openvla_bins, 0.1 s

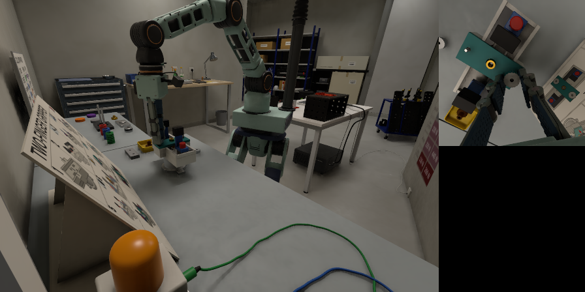R -192 -33 647, -1 92 38, -4 38 -92, 27. Base. Camera 349, 1 -92 -38

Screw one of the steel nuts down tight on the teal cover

128 128 128 128 167 145 0 128 128 128
